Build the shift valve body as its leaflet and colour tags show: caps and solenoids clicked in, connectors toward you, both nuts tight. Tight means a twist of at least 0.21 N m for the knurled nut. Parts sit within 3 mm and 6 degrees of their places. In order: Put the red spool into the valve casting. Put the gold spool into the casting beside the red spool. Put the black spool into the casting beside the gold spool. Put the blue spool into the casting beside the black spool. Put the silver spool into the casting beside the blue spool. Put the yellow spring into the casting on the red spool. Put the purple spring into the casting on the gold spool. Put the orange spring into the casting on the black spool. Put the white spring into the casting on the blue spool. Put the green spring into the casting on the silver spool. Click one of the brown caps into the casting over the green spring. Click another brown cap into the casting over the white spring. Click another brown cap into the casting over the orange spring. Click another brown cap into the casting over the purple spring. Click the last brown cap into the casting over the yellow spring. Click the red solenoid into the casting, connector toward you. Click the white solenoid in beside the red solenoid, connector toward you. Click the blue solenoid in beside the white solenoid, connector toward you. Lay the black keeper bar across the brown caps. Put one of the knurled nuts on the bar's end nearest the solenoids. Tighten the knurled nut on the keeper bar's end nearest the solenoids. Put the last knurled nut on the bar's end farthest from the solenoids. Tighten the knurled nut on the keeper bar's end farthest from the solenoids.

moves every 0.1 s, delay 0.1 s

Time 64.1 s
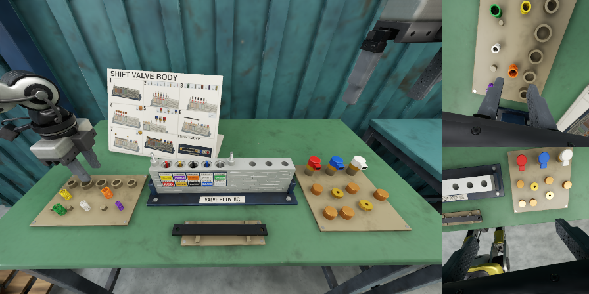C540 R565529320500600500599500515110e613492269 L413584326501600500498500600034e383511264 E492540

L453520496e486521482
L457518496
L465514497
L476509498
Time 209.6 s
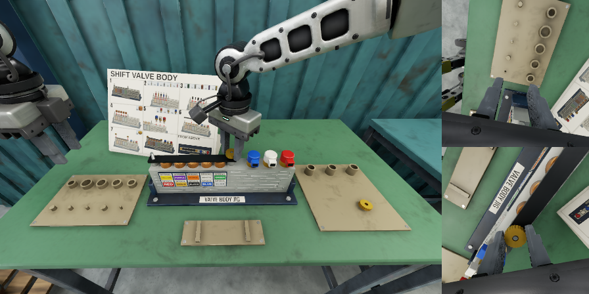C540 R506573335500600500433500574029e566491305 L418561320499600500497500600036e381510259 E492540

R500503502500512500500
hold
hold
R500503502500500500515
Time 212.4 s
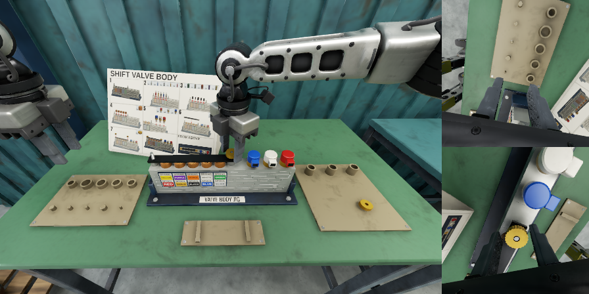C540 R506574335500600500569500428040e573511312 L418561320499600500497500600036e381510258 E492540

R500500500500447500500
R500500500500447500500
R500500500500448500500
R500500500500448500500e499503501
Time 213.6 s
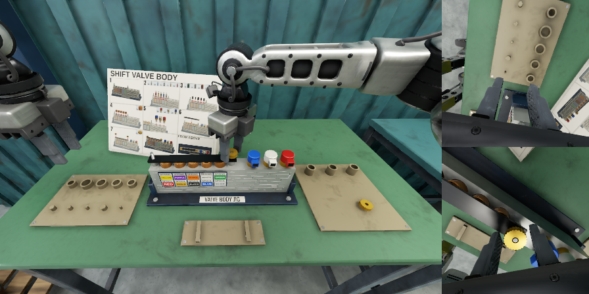C540 R506574335500600500566500575031e574516313 L418561320499600500497500600036e381510258 E492540

hold
R501500500500504500500
R501500500500522500500
R501500500500542500500e499494499
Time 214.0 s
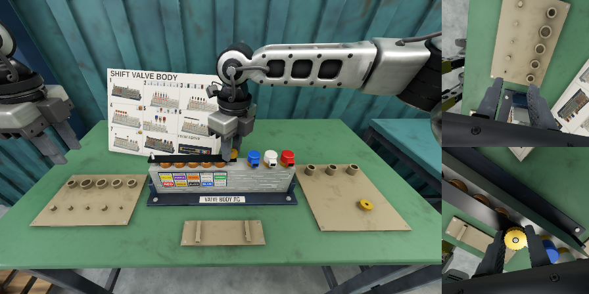C540 R506574335500600500568500574028e575516313 L418561320499600500497500600036e381510258 E492540

R500500500500551500500
R500500500499552500500
R500500500499552500500
R500500500500553500500e499491498
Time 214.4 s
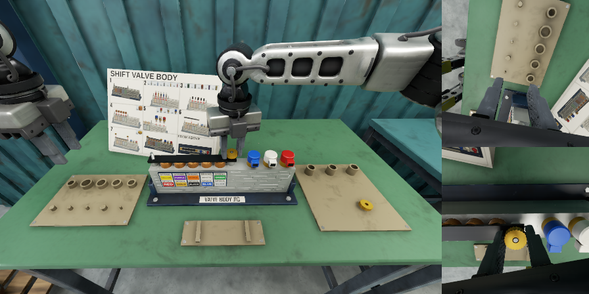C540 R506574335500600500599500514028e574514312 L418561320499600500497500600036e381510258 E492540

R499500500500553500500
R499500500500552500500
R499500500500552500500
R499500500500553499500
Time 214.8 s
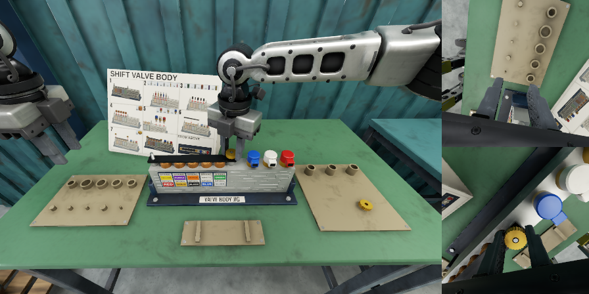C540 R506574335500600500574500432028e574511312 L418561320499600500497500600036e381510258 E492540

R498500500500553499500e496491498
R498500500500553500500
R498500501500552500500
R498499501500552500500
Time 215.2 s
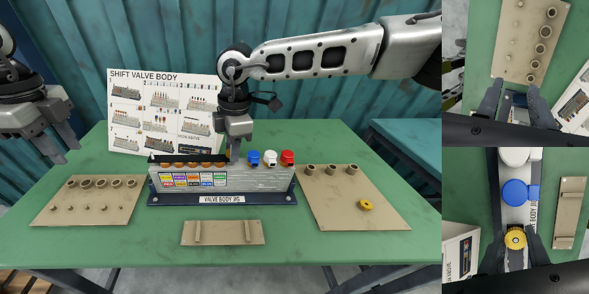C540 R506574335501600499504499400028e573507311 L418561320499600500497500600036e381510259 E492540

R498499501501553500500e497490497
R498499502501553500500
R498499502501553500500
R498499502501553500500e496489497
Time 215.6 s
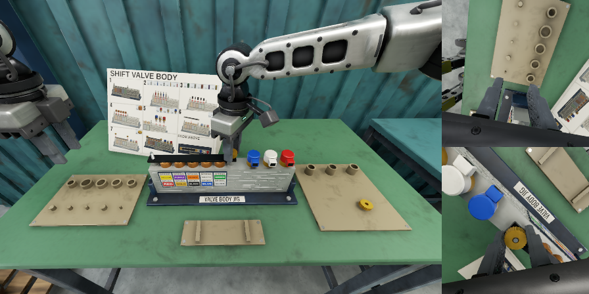C540 R506574334501600499440500420028e572504310 L418561320499600500497500600036e381510259 E492540

R498499502501552500500
R498499503501552500500
R499499503501553500500
R499499503501553499500e493487495
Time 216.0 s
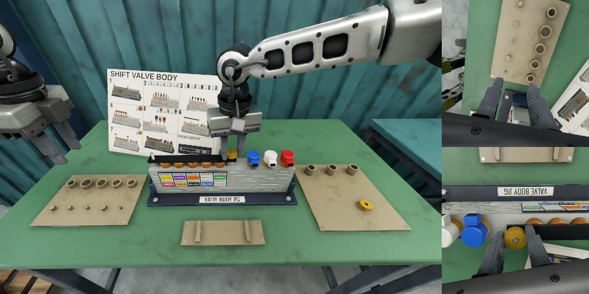C540 R506574334500600499401500486028e571501309 L418561320499600500497500600036e381510259 E492540

R499499503501553499500
R500499503501553499500
R500499503501552499500
R500499502500549499500
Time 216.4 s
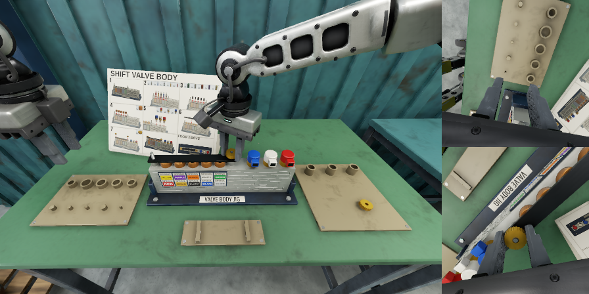C540 R506574334500600499427500568028e568495307 L418561320499600500497500600036e381510259 E492540

R500499502500531499500
R501499502500511499500
R501499502500502500500
hold
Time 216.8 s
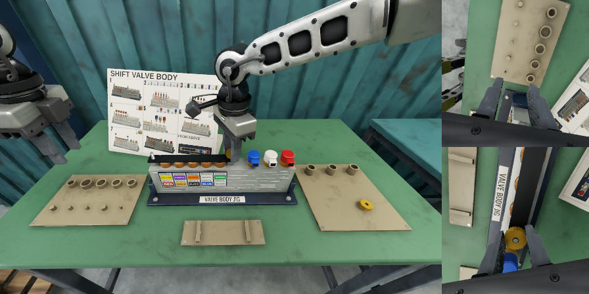C540 R506574335500600499456501590028e566493306 L418561320499600500497500600036e381510258 E492540

R501499502500500500514
R501499502500500500511
hold
R500500500500499500500
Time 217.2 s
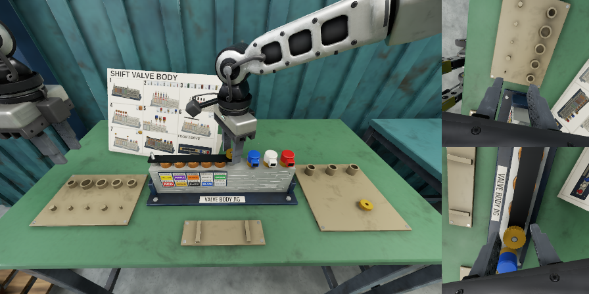C540 R506574335500600500457500590040e567493306 L418561320499600500497500600036e381510258 E492540

R500500499500496500500
R500500499500478500500
R500501500500458500500e503506503
R500500500500449500500
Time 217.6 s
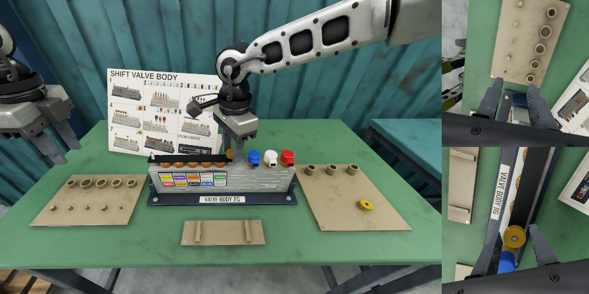C540 R506574335500600499438500578039e567495306 L418561320499600500497500600036e381510258 E492540

R500500500500448500500
R500500500500448500500
R500500500500447500500
R500500500500447500500
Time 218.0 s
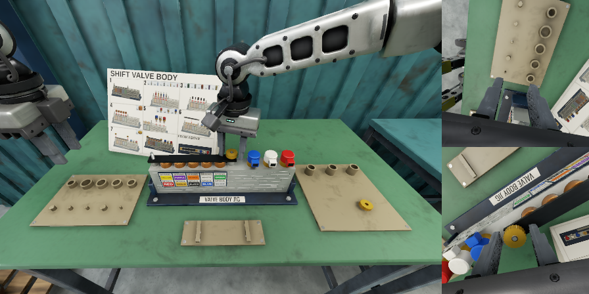C540 R506574335500600500401500512039e570500308 L418561320499600500497500600036e381510258 E492540

R500500500500448501500
R500500500500448501500
R500500500500447500500e502506502
R500501500500447500500
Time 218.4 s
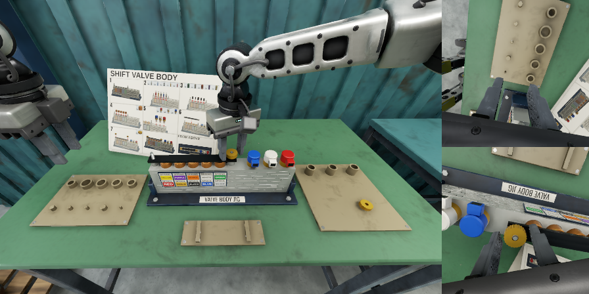C540 R506574335500600500416500446039e572503310 L418561320499600500497500600036e381510258 E492540

R499500500500448500500
R500500500500448500500
R500500501500447500500
R500500500500447500500e502507502
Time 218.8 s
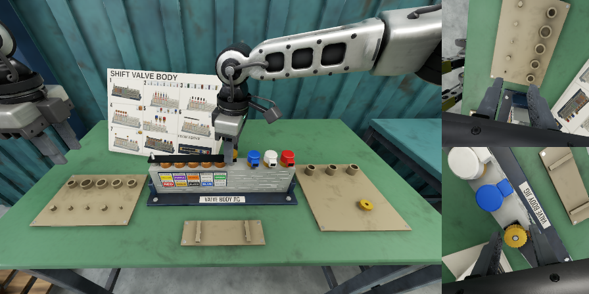C540 R506574335500600500478500402039e573507311 L418561320499600500497500600036e381510258 E492540

R500500500500448500500
R500500500500448500500
R500501500499447500500
R500500500499447500500e501505501
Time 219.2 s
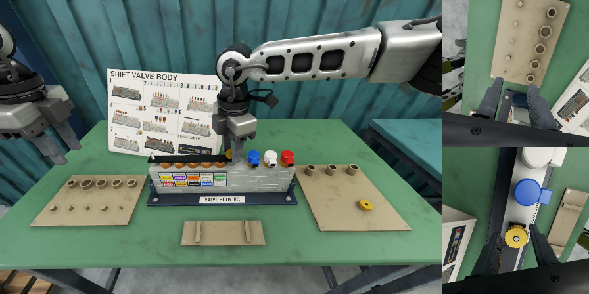C540 R506574335500600500554500416039e573510312 L418561320499600500497500600036e381510258 E492540

R500500500500448500500
R500499500500448501500
R500500500500447500500
R500501500500447500500e500504501
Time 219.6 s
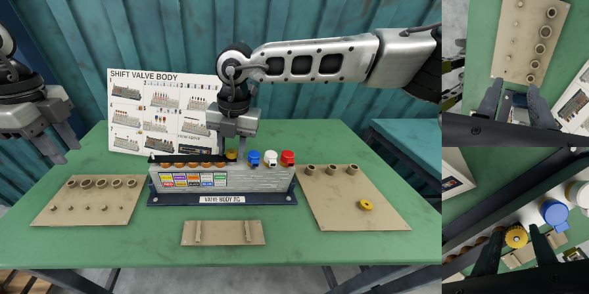C540 R506574335500600500598500478039e574513312 L418561320499600500497500600036e381510258 E492540

R500500500500448500500
R500500500500448500500
R500500500500451500500
R500500500500469500500
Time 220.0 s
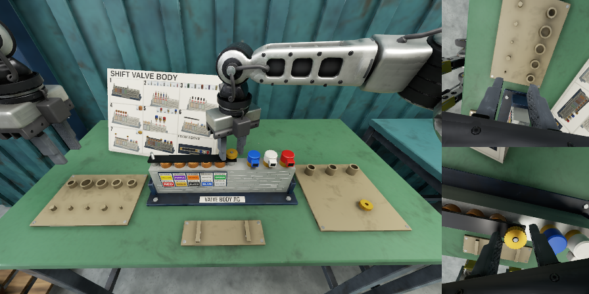C540 R506574335500600500584500554039e574515313 L418561320499600500497500600036e381510258 E492540

R500500500500489500500
hold
R500500500500500500460
hold
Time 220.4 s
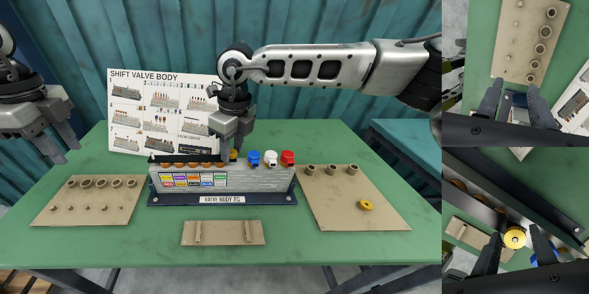C540 R506574335500600500566500575039e574516313 L418561320499600500497500600036e381510258 E492540

hold
hold
R500500500500504500500
R500500500500522500500
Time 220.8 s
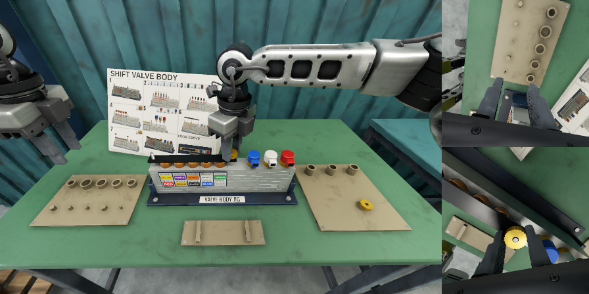C540 R506574335500600500568500573029e574516313 L418561320499600500497500600036e381510258 E492540

R500500500500541500500e499494499
R500500500500550500500
R500500500500552500500
R500500500500553500500e499491498
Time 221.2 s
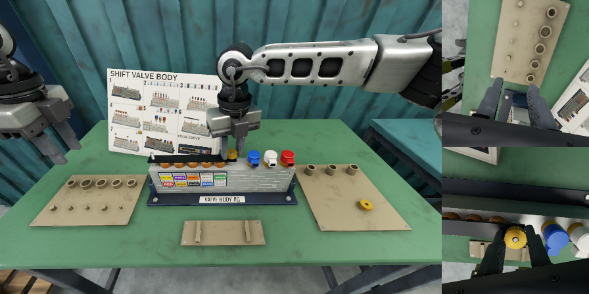C540 R506574335500600500597500524029e574515313 L418561320499600500497500600036e381510258 E492540

R500500500500553500500
R499500500500553500500
R499500500500553500500
R499500500500552500500
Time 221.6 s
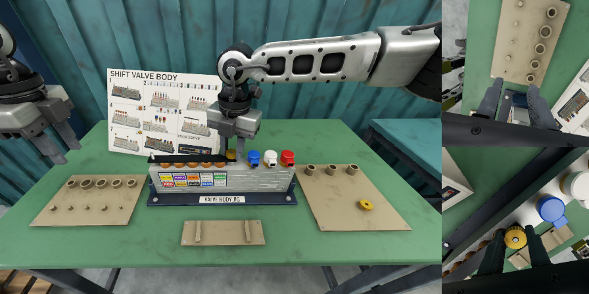C540 R506574335500600500585500447029e574512312 L418561320499600500497500600036e381510258 E492540

R499500500500552500500
R499500500500553500500e496490498
R498500501500553500500
R498500501500552500500
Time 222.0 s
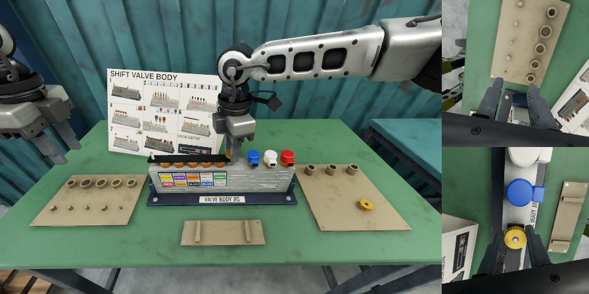C540 R506574335500600500523500403029e573509311 L418561320499600500497500600036e381510259 E492540

R498500501500552500500
R498500501500553500500
R498500501500553500500e496490497
R498500502500553500500
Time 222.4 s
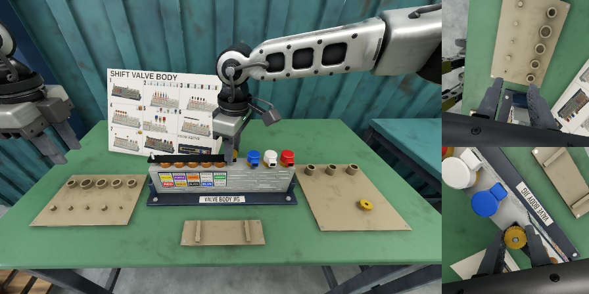C540 R506574335500600499448500415029e572506311 L418561320499600500497500600036e381510259 E492540

R498500502500553500500
R499500502501553500500
R499500502501552500500
R499500502501552500500e495488496
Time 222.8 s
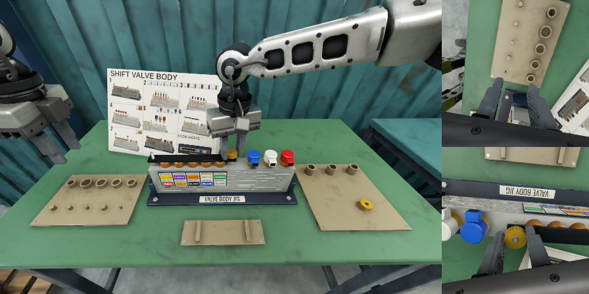C540 R506574335500600499403500477029e571502309 L418561320499600500497500600036e381510259 E492540

R499500502501553500500
R499500502501553499500
R500499502500553499500
R500499502500553499500
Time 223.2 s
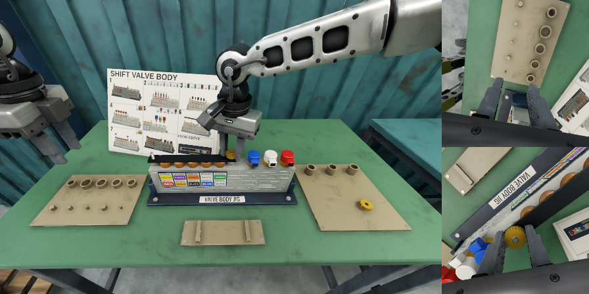C540 R506574335500600499415500552029e569498308 L418561320499600500497500600036e381510259 E492540

R500499502500549499500
R500499502500531500500e494490496
hold
hold
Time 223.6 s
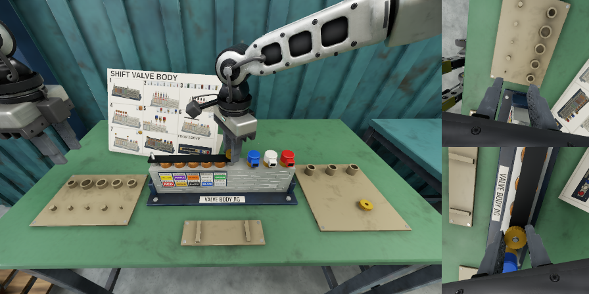C540 R506574335500600499456501590029e567494306 L418561320499600500497500600036e381510259 E492540

hold
R500499502500500499514
R500499502500500499511
hold
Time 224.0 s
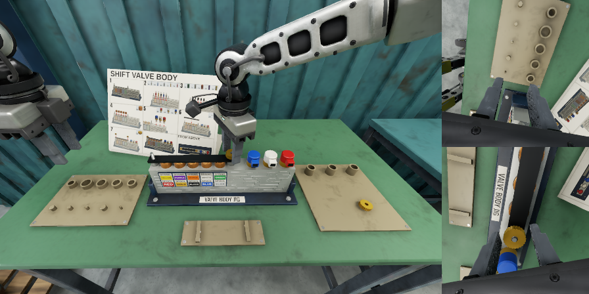C540 R506574335501600499457501590040e566493306 L418561320499600500497500600036e381510258 E492540

hold
R501500499500488501500
R500501500500467501500
R500501500500452500500
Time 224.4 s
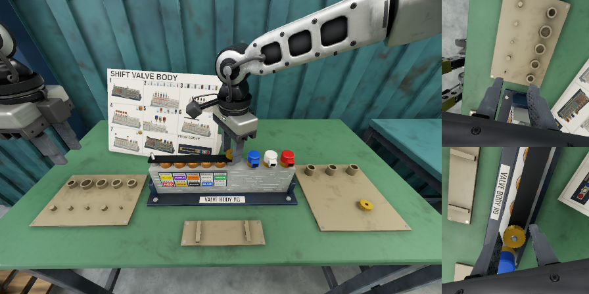C540 R506574335500600499445500584040e567494306 L418561320499600500497500600036e381510258 E492540

R500500500500448500500
R500499500500448500500
R500500500500448500500
R500500500500447500500
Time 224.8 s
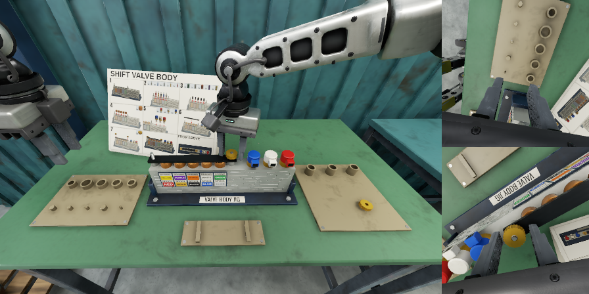C540 R506574335500600499402501522040e569499308 L418561320499600500497500600036e381510258 E492540

R500500500500447501500e504508502
R500500500500448501500
R500500500500448500500
R500500500500447500500
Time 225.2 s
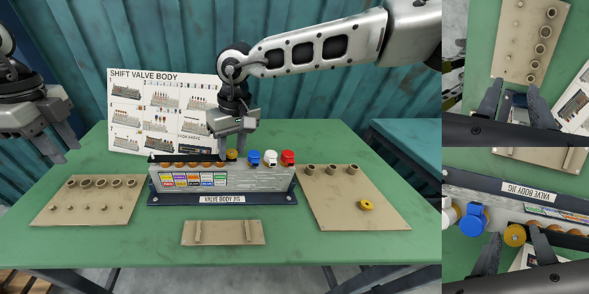C540 R506574335500600500416500446040e571502309 L418561320499600500497500600036e381510258 E492540

R500500500500447500500
R500500500500448500500e503506502
R500500500500448500500
R500501500500447500500
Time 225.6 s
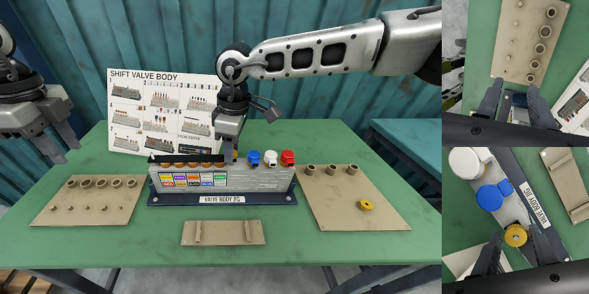C540 R506574335500600500478500402040e572507311 L418561320499600500497500600036e381510258 E492540

R500501500500447500500
R500500500500448500500
R500500500499448500500e501505501
R500500500499447500500
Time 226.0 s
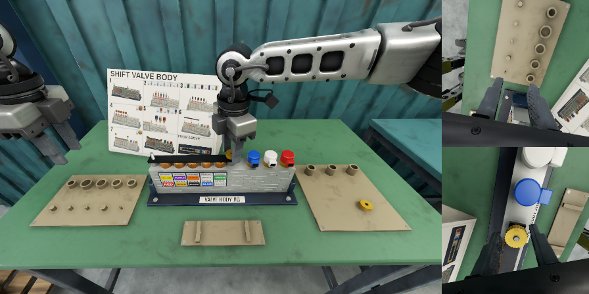C540 R506574335500600500562500421040e573511312 L418561320499600500497500600036e381510258 E492540

R500500500500447500500
R500500500500448501500
R500500500500448500500e501504501
R500500500500447500500
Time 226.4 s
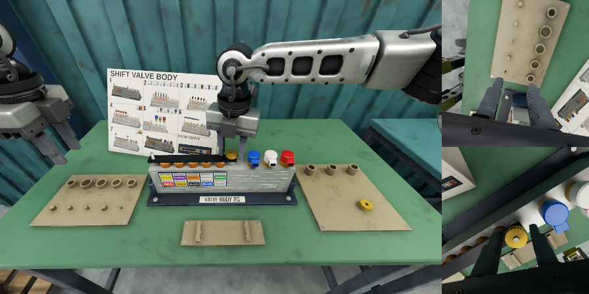C540 R506574335500600500598500478040e574513312 L418561320499600500497500600036e381510258 E492540

R500500500500447500500
R500500500500448500500
R500500500500448500500
R500500500500459500500e500501500
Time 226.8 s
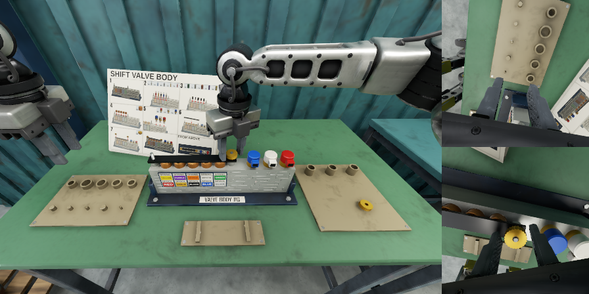C540 R506574335500600500579500562040e574517313 L418561320499600500497500600036e381510258 E492540

R500500500500480500500
hold
hold
R500500500500500500460
